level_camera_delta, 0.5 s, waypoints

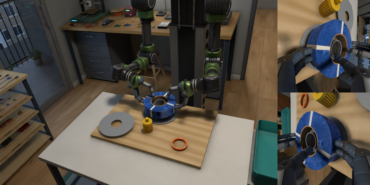R -36 769 1068, 50 75 -44, -77 62 16, 51, tips 0 -34 145, 12 34 146, -12 34 147. L 97 769 1008, -66 74 7, -64 -62 46, 50, tips 0 34 145, 12 -34 147, -12 -33 146. Base. Camera 1681, -7 56 82, 99 12 0

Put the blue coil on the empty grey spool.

R510532496498499496484t500500500i500471493m500465490 L491533505501502504486t500500500i500533491m500529493 B500500500
